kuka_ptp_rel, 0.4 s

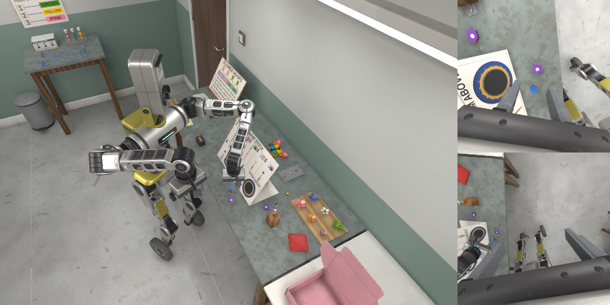R joints 143 29 -127 71 -46 100 -140, 470 -222 466, 0 0 -100, -17 -99 0, 110. L joints 95 32 -109 105 -90 74 20, 418 113 128, 0 1 -100, -78 -62 -1, 48. Torso joints 468. Base. Camera 913 -583 1296, -41 55 -73, 80 60 0

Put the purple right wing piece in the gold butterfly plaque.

R: PTP_REL {A1 0.01, A2 0.03, A3 -0.01, A4 0.09, A5 -0.01, A6 -0.05, A7 0.04}
L: PTP_REL {A1 -8.20, A2 -3.19, A3 -3.37, A4 -4.69, A5 -7.16, A6 -6.36, A7 1.29}
